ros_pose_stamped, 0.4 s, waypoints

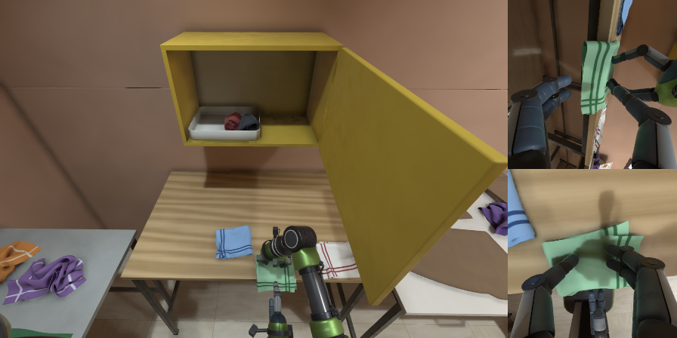R 533 -10 800, 21 -3 -98, 10 -99 5, 39, tips 0 -29 146, 12 28 147, -12 28 146. L 430 -22 775, 95 10 -31, 30 3 95, 61, tips 0 40 146, 12 -38 147, -12 -38 147. Base. Head 7 39. Camera 117 11 1576, 77 10 -63, 13 -99 0
right_pose: {position: {x: 0.5328, y: -0.0101, z: 0.7999}, orientation: {x: 0.993, y: 0.053, z: 0.103, w: 0.021}}
right_gripper: {position: 0.0393}
right_thumb: {thumb_x: 0.0000, thumb_y: -0.0287, thumb_z: 0.1459}
right_index: {index_x: 0.0115, index_y: 0.0278, index_z: 0.1467}
right_middle: {middle_x: -0.0115, middle_y: 0.0276, middle_z: 0.1464}
left_pose: {position: {x: 0.4295, y: -0.0222, z: 0.7754}, orientation: {x: 0.542, y: 0.599, z: 0.438, w: 0.394}}
left_gripper: {position: 0.0607}
left_thumb: {thumb_x: 0.0000, thumb_y: 0.0396, thumb_z: 0.1455}
left_index: {index_x: 0.0115, index_y: -0.0382, index_z: 0.1467}
left_middle: {middle_x: -0.0115, middle_y: -0.0382, middle_z: 0.1468}
base: {forward: 0.0000, left: 0.0000, turn_left: 0.000}
head: {pan: 0.128, tilt: 0.680}

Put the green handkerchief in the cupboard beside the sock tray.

right_pose: {position: {x: 0.5323, y: -0.0106, z: 0.7972}, orientation: {x: 0.993, y: 0.054, z: 0.101, w: 0.024}}
right_gripper: {position: 0.0402}
right_thumb: {thumb_x: 0.0000, thumb_y: -0.0298, thumb_z: 0.1457}
right_index: {index_x: 0.0115, index_y: 0.0279, index_z: 0.1466}
right_middle: {middle_x: -0.0115, middle_y: 0.0271, middle_z: 0.1464}
left_pose: {position: {x: 0.4608, y: -0.0189, z: 0.7713}, orientation: {x: 0.543, y: 0.599, z: 0.438, w: 0.393}}
left_gripper: {position: 0.0611}
left_thumb: {thumb_x: 0.0000, thumb_y: 0.0403, thumb_z: 0.1455}
left_middle: {middle_x: -0.0115, middle_y: -0.0386, middle_z: 0.1468}
base: {forward: 0.0002, left: -0.0001, turn_left: 0.000}
